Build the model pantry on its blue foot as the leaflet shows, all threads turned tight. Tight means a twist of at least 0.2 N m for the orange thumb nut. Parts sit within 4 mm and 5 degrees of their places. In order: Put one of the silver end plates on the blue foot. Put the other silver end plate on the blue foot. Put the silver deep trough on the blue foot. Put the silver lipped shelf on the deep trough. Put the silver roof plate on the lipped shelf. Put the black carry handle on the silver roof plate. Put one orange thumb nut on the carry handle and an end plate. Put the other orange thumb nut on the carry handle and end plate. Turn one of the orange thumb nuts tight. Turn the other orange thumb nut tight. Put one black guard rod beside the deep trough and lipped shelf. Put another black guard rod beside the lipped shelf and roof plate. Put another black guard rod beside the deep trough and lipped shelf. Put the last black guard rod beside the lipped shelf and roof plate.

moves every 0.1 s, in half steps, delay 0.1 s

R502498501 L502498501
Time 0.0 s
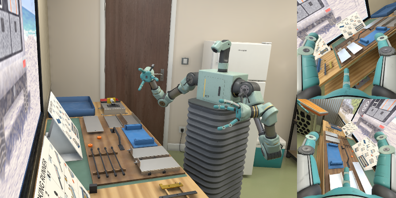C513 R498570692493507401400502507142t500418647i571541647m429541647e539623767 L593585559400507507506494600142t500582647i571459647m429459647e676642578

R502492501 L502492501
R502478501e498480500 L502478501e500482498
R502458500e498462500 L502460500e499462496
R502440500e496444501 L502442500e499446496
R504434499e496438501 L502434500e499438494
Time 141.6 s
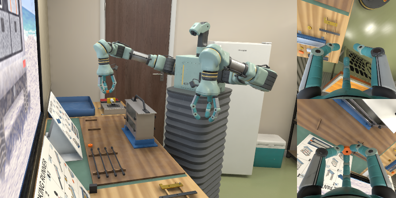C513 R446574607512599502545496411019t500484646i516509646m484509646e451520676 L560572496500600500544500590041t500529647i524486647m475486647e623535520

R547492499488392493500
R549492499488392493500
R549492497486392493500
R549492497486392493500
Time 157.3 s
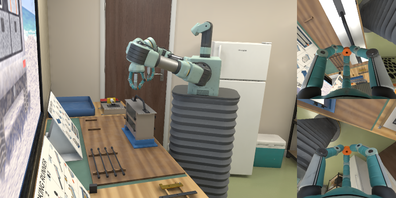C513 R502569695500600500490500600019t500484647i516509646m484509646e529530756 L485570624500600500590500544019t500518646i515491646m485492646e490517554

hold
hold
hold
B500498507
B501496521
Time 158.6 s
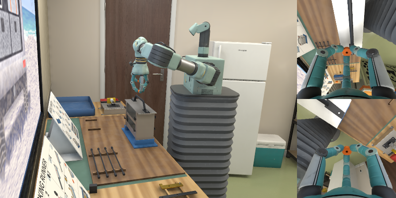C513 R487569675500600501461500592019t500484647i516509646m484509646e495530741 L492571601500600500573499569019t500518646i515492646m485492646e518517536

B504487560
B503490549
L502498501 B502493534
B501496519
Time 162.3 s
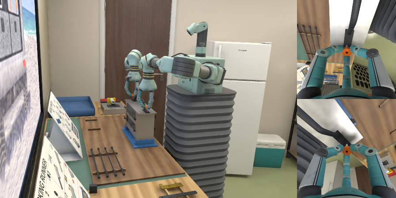C513 R480589657500600501441500581019t500483647i516509646m485509646e473548724 L502589586500600500556500583019t500518646i515491646m485492646e540527526

R502506501 L503506503
R502506501 L502506501
R502504501 L502504501
hold
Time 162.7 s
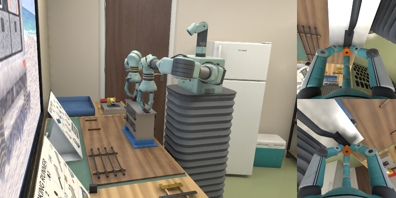C513 R480590656500600501441500581019t500484646i516509646m485509646e473549723 L502590586500600501556500583019t500518646i515491646m485492646e539528526

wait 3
R502498501
R502500501 L502500501t500490495i491507495
R502504501 L502504501
R502508500 L502508501
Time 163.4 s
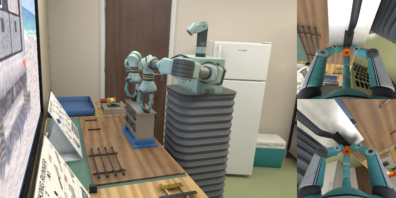C513 R480591656500600501441500581019t500484646i516509646m485509646e473550723 L502590586500600501556500583019t500518646i515491646m485492646e539528526

R502510500 L502510501
R502508500500524500500 L502508501498524500500
R502504501500568500500 L502504501498568500500e492536500
R502500501500610500500 L502500501498608500500
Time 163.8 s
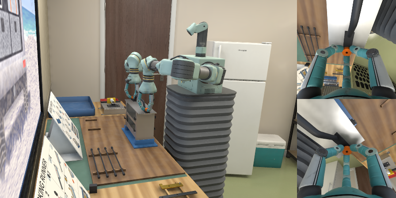C513 R480592656500600501443500582019t500484646i516509646m485509646e473551723 L502592586500600501557500582019t500518646i515492646m485492646e539530526

R502500501500634500500 L502498500500634500500
R502500501500644500500e500458510 L502498500500644500500
R502500501500646500500 L502498500500646500500
R502500501500648500500 L502498500500648500500e492558502
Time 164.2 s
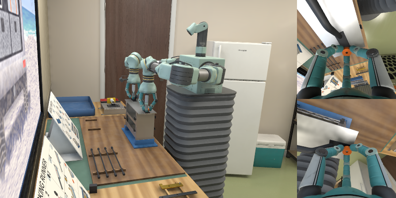C513 R480592656500600501503499600019t500484646i516509646m485509646e474544725 L502592586500600500595500531019t500518646i515492646m485492646e538536526

R502498501500648500500 L502498501500648500500
R502498501500648500500 L502498501500648500500
R504500501500646500500 L502498501499646502500e492556508
R504500501500646500500 L502498500499646502500
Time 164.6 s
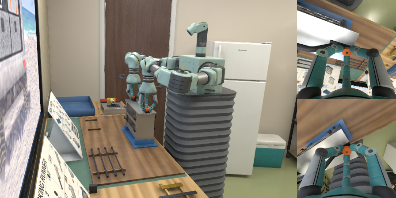C513 R479592656500600500575499567019t500483646i516509646m485509646e474537726 L502592586500600501588500453019t500518646i515492646m485492646e537544526

R504498501500646500500 L502498500500646502500
R504498501500648500500 L502498500500648500500e496530507
R504500501500648500500 L500498500498648500500
R504500501500648500500e506458492 L500498500498648500500e495510503
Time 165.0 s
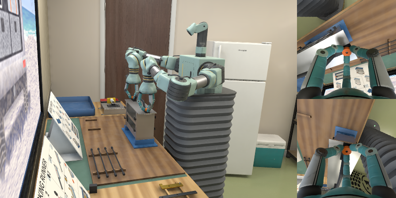C513 R479592656500600500600500492019t500483647i516508646m485509646e475528726 L502592586500600501527501404019t500518646i515492646m485492646e537552528

R504500501500648500500 L502498501499648502500e495504505
R504500501500648500500 L502498501500646500500e498500500
R504498501500646500500 L502498501500646500500e498502500
R506498499500646500500 L502498500500648500500e500500500
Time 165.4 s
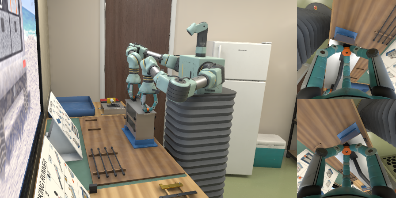C513 R479592656500600500563500422019t500483647i516508646m485508646e477521725 L502592586500600500449500414019t500518646i515492646m485492646e536552528

R506498499500646500500 L502498500500648502500e499504502
R506498499500648498500 L502498500500648502500e502506500
R504500499500648498500 L502498500500648502500e500504500
R504498499500648500500 L502498500500648500500e499504502
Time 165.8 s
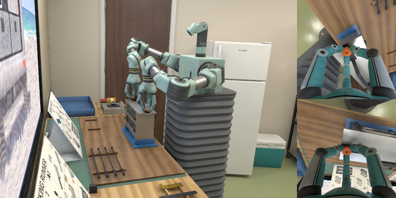C513 R479593656500600500487500401019t500483646i516508646m485509646e479512723 L502592586500600500402500478019t500518646i515491646m485492646e536552528

R504500499500648500500 L500498502500648500500e497506503
R504498501500648500500 L500496502500648500500e497504503
R502498501500648500500e515460478 L500498502500648502500e499504502
R502498501500646500500e510474483 L502498501500648502500e500502500
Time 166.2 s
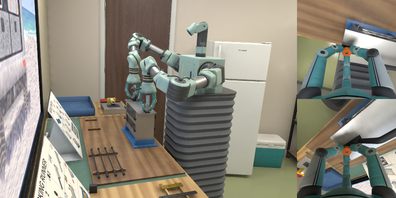C513 R480593656500600500419500441019t500483646i516509646m485509646e482504720 L502592586500600500417500555019t500518646i515491646m484492646e536553528

R502498500500646500500e504490489 L502498501500648502500
R502498500500648500500 L502498501500648500500t500491497m511506495
R502498501500648502500 L502498501500648500500
R502498501500624502500e514466474 L502498501500622500500
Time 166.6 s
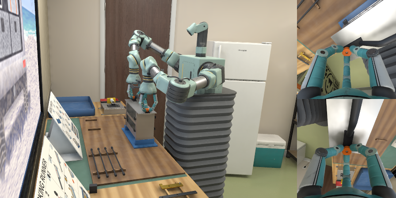C513 R480592656501600500402501517019t500483646i516509646m485509646e483500718 L502592586500600500483500599019t500518646i515491646m485492646e536554529

R502498501500580502500 L502498500500580502500
hold
hold
L502498501
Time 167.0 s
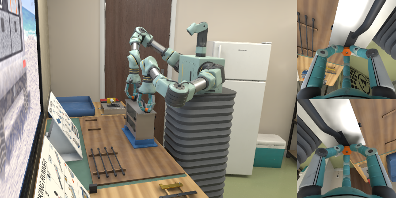C513 R480592656500600500425500566019t500484646i516509646m485509646e486495715 L502592586500600501536500593019t500518647i515492646m485492646e535559530

hold
Rt501506497i492497496m507496496 Lt500493497i493505497m508504497
R502498500t500502499i497499499m502498499 Lt500498499i498502499m503502499
Rt500499500i501500500m499500500 Lt500501500i501500500m499500500
Rt500498500i502501500m498501500 Lt500502500i502499500m498499500
Rt500497500i503502500m497502500 Lt500503500i503499500m497498500
Rt500496500i504502500m497502500 Lt500504500i504498500m496498500
Rt500492500i506503500m493504500 Lt500507500i506496500m493496500
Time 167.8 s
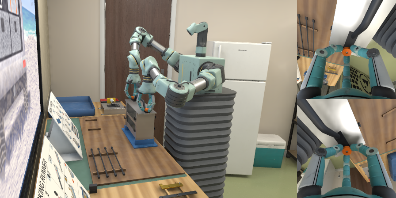C513 R480592656500600500425500567024t500481646i518510646m483510646e486495715 L502592586500600500537500593024t500520647i517490647m483491647e535559530

Rt500493500m495503500
Ri503502500
hold
R502498501500494500500 L502496501500494500500
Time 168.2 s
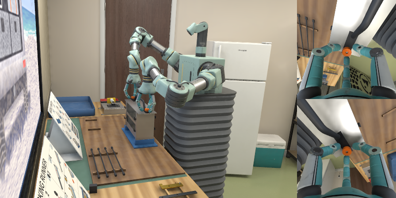C513 R480593656500600500425500567037t500473646i523513646m477514646e486495715 L502592586500600500537500593038t500527647i523487647m476487647e535559530

R502498501500456500500 L502496501500456500500
R502498501500412500500 L502498501500412500500
R502498501500376500500 L502498501500376500500
R502498501500360500500 L502498501500360500500
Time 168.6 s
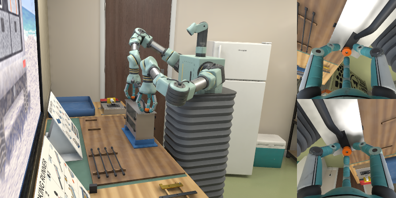C513 R480593656500600501410500544038t500473646i523513646m477514646e485497716 L502592586500600500511500599038t500527647i523487647m476487647e535557529

R502498501500356500500 L502496501500354500500
R502498501500354500500 L502496500500354500500e504454493
R502498501500352500500 L502496500500354500500
R502498501500352500500 L502498500502354500500
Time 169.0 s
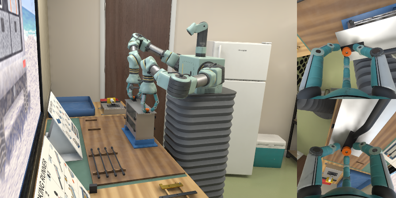C513 R480593656500600500405500467038t500473646i523513646m477514646e481505721 L502592586500600500437500578038t500527647i523487647m476487647e537548527

R502498501500352500500 L502498501502352500500
R502498500500354500500 L502496501502352500500
R502498500500354500500 L502496501500352500500
R502498501500354500500 L502496501500354500500
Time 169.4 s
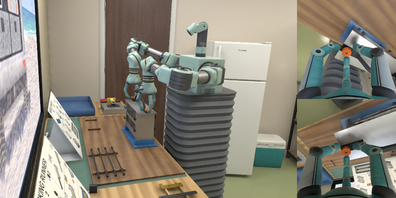C513 R480593656500600500459500409038t500473646i523513646m477514646e478513724 L502592586500600501400500508038t500527647i523487647m476487647e538541526

R502498501500352500500e486560510 L502498501500354500500e501458504
R502498501500352500500 L502498501500354500500
R502498501500352500500 L502498501500352500500
R500498502500354500500 L502496501500352500500
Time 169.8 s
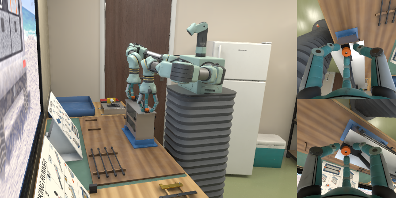C513 R480593656500600500538500407038t500473646i523513646m477514646e476522726 L502593586500600500425500433038t500527647i523487647m476487647e539533526

R502498501500354500500 L502496500500352500500
R502498501500354500500 L502496500502352500500
R502498500500352500500 L502498500502352500500
R502498500500352500500e492556494 L502498500502352500500
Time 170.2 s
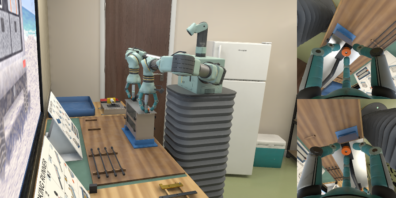C513 R480593656501600500593500463038t500473646i523513646m477514646e475530726 L502592586500600500497500400038t500527647i523487647m476487647e540524527

R502498500500352500500 L502498501500354498500
R502498501500352500500 L502498501500354498500
R502498501500354500500 L502496501500354500500
R502498501498354500500e496558491 L502496501500352500500e499468513
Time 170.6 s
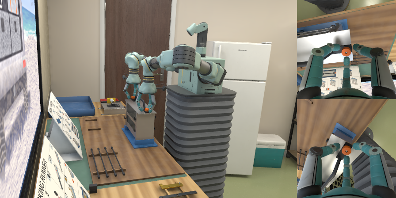C513 R480593656501600500591499542038t500473646i523513646m477514646e474538726 L502593586500600500570500429038t500527647i523487647m476487647e540517529

R502498501498354500500 L502496501500352500500e500458518
R504498499498352500500 L502498501500352500500
R502498500500352500500 L502498500500352500500
R502498501500352502500 L502498500500354500500
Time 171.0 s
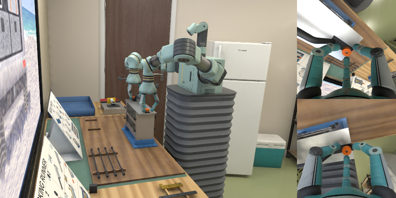C513 R480593656501600500532500595038t500473646i523513646m477514646e474547725 L502592586500600500600500502038t500527647i523487647m476487647e540509532

R502498501500354500500e501540487 L502498500500354500500e500456527
R502498501500360500500 L502498500500360500500e498474517
R502498500500398500500 L502498501500398500500
L502496501500440500500
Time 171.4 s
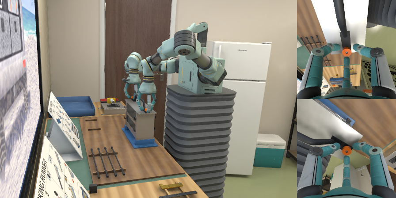C513 R480593656500600500455500590038t500473646i523513646m477514646e474553723 L502592586500600500569500572038t500527647i523487647m476487647e541502537

hold
R504498499500494500500 L504498499
hold
R502498501
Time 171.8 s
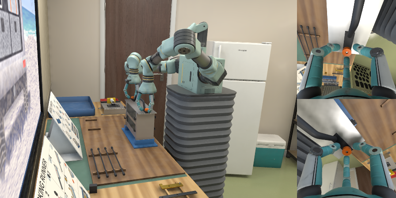C513 R480593656500600500441500581038t500473646i523513646m477514646e474555722 L502592586500600500555500583038t500527647i523487647m476487647e541501537

hold
Rt500505500i496498500m503498500 L502498501t500495500i496503500m505502500
L502500501
R500496502 Lt500495500i496503500m505502500
Rt500505500i496498500m503498500 Lt500495500i495502500m505503500
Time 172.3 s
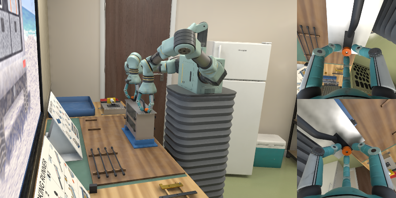C513 R480593656500600500441500581031t500477646i520512646m479512646e474555722 L502593586500600500555500583031t500523647i520489647m480488647e541501537

R502496501500524500500t500505500i496498500m503498500 L504498501500526502500t500495500i495502500m505503500
R502498501500566500500m503498500 L504498501500568502500t500495500i495502500m505503500
R502498501500608500500t500500501i496498500m503498500 L504498501500608502500t500499500i495503500m505503500
R502498501500634502500t500499500i500500501m503498500 L502498501500634500500t500498499i498502499m502501499
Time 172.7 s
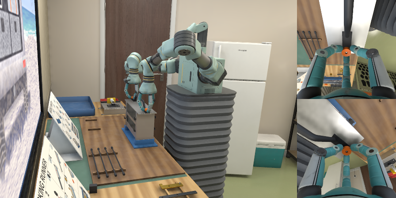C513 R480593657501600500457500590024t500481647i517510647m482510646e474554723 L502593587500600500570500571022t500519647i516490647m484491647e541502536

R502498500500644500500m503498501 L502498501500644500500t500495498i495505497m506502497
R502498500500646500500t500502499i499499499m500499500e500454508 L502498501500646500500t500492496i491507494m511504494
R502496501500646500500t500506498i494497497m504498498 L502498501500646500500t500491496i489509494m513505494
R502496501500646502500t500509497i490494495m508495495 L502498501500646500500
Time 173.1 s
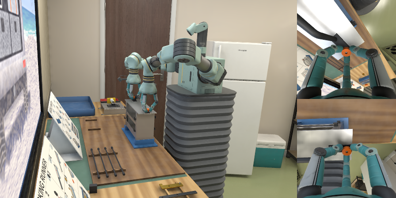C513 R479593656501600500533499594022t500481647i517509647m483510647e474546725 L502593586500600500600500501019t500517646i515490647m484492647e541510532

R504496501500648502500t500509496i487494494m510494494 L502496501500648500500
R504496501500648502500 L502496501500648502500m512504494e492560485
R504496501498648500500 L504496501500648502500
R504496501498646500500i488496495e505460503 L505498503500648502500
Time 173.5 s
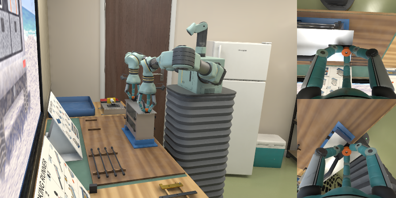C513 R479593657500600501591500541019t500483646i516507646m485510646e474537726 L502593586500600501570500429019t500517646i515490647m485492646e540518529

R502496501500646500500 L505496503499648502500
R502496501500648500500m509493496 L504496501498648500500
R502496500500648500500 L502498501498646500500i490509494m512503495
R502494500500648500500 L502498501500646500500
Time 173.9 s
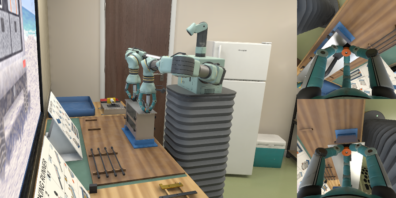C513 R479593657500600500593500463019t500484646i516508646m484510646e475530726 L502593586500600500496500400019t500517646i515490647m485492646e539526527

R502496500500648500500 L502498501500646500500
R502496500500648500500 L504496501500648500500
R502496500500648502500 L504496499500648502500e494554499
R502496501500646502500 L504496499500648502500m512502495
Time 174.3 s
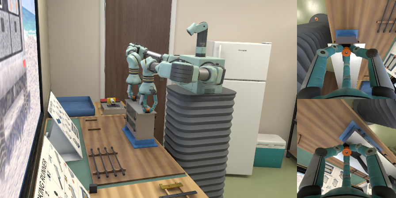C513 R480593656501600500537500407019t500484646i516508646m484509646e476521726 L502593587500600500425500433019t500517646i515491647m485492646e538533526

R502496501500646500500 L502496500500648502500
R502496501500648500500 L502496500500648502500
R500496502500648500500 L502496501500648500500e493556504
R500496500500648500500e512456481 L502496501499646502500
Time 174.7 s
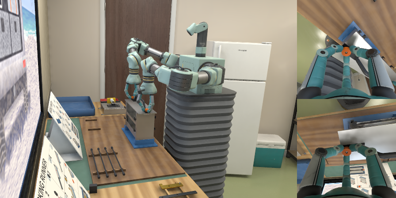C513 R480593657500600500458500409019t500484646i516508646m484509646e479513724 L502593587500600501400500508019t500517646i516491647m485492646e538541526

R500496500500648500500 L502496501499646502500
R502496500500648500500 L502496500499648502500
R502496501500646500500 L502496500500648500500
R502494501500646502500e516464480 L502496500500648500500e495538512
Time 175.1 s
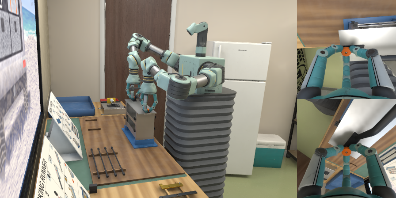C513 R480593656501600500405501468019t500483646i515508646m484509646e481505721 L502593586500600500437500578019t500517646i516491647m486491646e537549527

R502494501500646502500 L502496501500646500500
R502496501500648500500e515466478 L502496501500646500500
R502496501500624500500 L502496501500624500500
R502494501500582500500 L502496501500580502500
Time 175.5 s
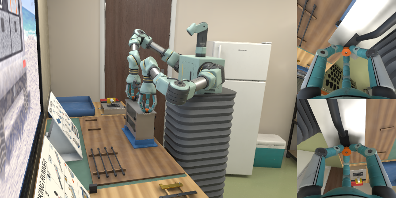C513 R479593656500600500411500546019t500483646i515508646m484509647e484498717 L503593586500600500513500599019t500517646i516491647m486491646e536556529

L500496502500540502500i488508494
Rt500505498i492498496m507496496
hold
hold
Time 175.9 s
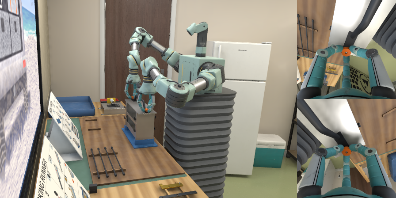C513 R479593656500600500426500567020t500483646i515508646m484509647e485495715 L502593586500600501538499593019t500517646i516491647m486491646e535559530

Rt500504498i494498497m505497497 L502496501t500494498i491506495m509502496
Rt500501499i498499499m502499499 Lt500498500i497502499m503501499
Rt500499500i501500500m499500500 Lt500501500i501500500m499500500
Rt500498500i502501500m498501500 Lt500502500i502499500m498499500
Rt500497500i503502500m497502500 Lt500503500i503498500m497498500
Rt500496500i503502500m496502500 Lt500504500i504498500m497497500
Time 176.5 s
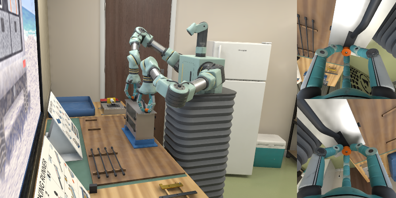C513 R479593656500600500426500567023t500481646i518509647m482510646e486495715 L502593586500600501538500593023t500519647i517490647m483491647e535559530

Rt500493500i506504500m495503500 Lt500507500i506496500m493495500
Rt500494500 Lm494496500
hold
Rt500498500m498501500 Lm498499500
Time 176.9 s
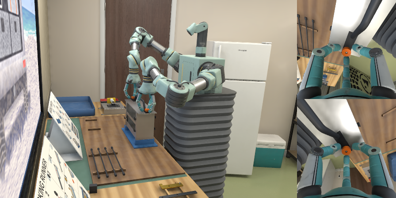C513 R479592656500600500426500567036t500474646i523512647m478513646e486495715 L502593586500600501538500593036t500526647i523487647m478487647e535559530

R502498501500492500500 L502498501500492500500
R502498501500454500500 L502498501500454500500
R502498501500412500500 L502498501500412500500
R502498501500376500500 L502496501500376500500
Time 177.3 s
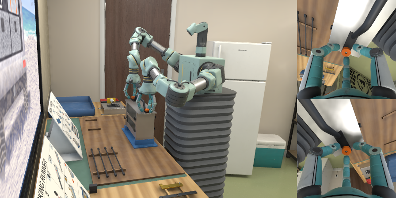C513 R479592656500600501418500558038t500473646i524513647m476514646e485495716 L502593586500600501527499596038t500527647i524486647m476486647e535558530

R502498501500360500500 L502496501500360500500e504456491
R502498501500356500500 L502496500500354500500
R502498501500354500500 L502498500500354500500
R502498501500354500500 L502496500500354500500
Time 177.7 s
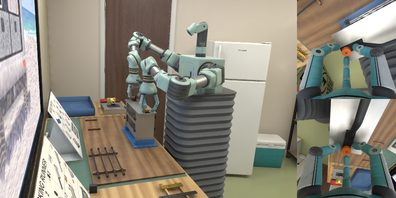C513 R479593657500600501401500487038t500473646i524513647m476514646e482503720 L502593586500600500454500589038t500527647i524486647m476486647e536551528

R502498501500352500500 L502496501500354500500
R502498501500352500500 L502496501500352500500e503456497
R502498500500352498500 L502498501502352500500
R502498500500354498500 L502498501502352500500
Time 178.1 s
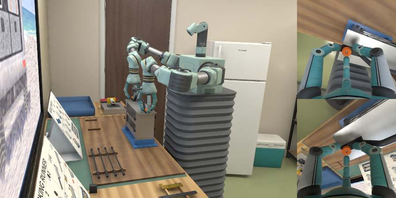C513 R479593657500600500441500419038t500473646i524513647m476514646e479512723 L502593586500600500404500528038t500527647i524486647m476486647e537542526

R502498500500354500500e484562510 L500498500500352500500
R502498501500354500500 L502498500500354500500
R502498501500352500500 L502496501500354500500
R502498501500352500500 L502496501500354500500
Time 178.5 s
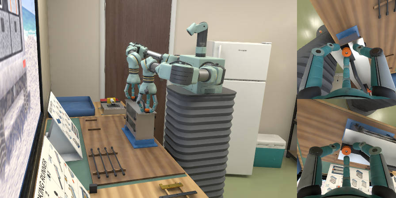C513 R479593656500600500518500402038t500473646i524513647m476514646e477520725 L502593586500600500414500449038t500527647i524486647m476486647e538535526

R502498501500352500500 L502496501500352500500
R502498501500354500500 L502498501500352500500
R502498501500354500500 L502498501502352500500
R502498501500354500500 L502498501502352500500
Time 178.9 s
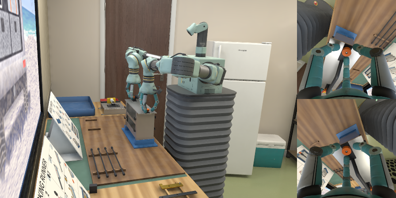C513 R480593657500600501584500445038t500473646i524513647m476514646e475528726 L502593587500600500477500403038t500527647i524486647m477486647e539527527

R502498501500352500500 L502498500502354500500
R502498500500352500500e493562496 L502496500500354500500
R502498500498352500500 L502496500500354500500
R502498500500354500500 L502496501500352500500e500458516
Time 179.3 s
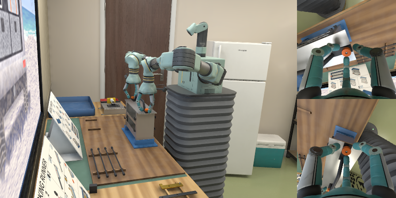C513 R479593657500600501599500513038t500473646i524513647m476514646e474536726 L502593586500600500546501411038t500527647i524486647m477486647e540519529

R502498501500354500500 L502498501500352500500
R502498501500354500500 L502498501500352500500
R502498501500352500500 L502498500502352500500
R502498501500352500500 L502496500502352500500
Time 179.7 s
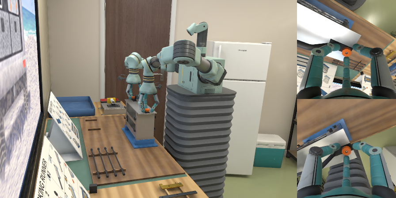C513 R479593657500600500551500586038t500473646i524513647m476514646e474545725 L502593587500600500598500482038t500527647i523487647m477486647e540511532

R502498500500352500500 L502498500502352500500
R504498499500354500500 L502496501500354500500e499456529
R502498500500360500500e501540487 L502498501500360500500e496474519
R502498501500398500500 L502498501500398500500
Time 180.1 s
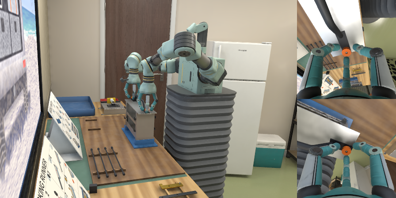C513 R479593656500600500482500598038t500473646i524513647m476514646e474552723 L502593586500600500586500550038t500527647i523486647m477486647e541503536

R502498501500442500500
hold
L504498499500494500500
L504498499500498500500
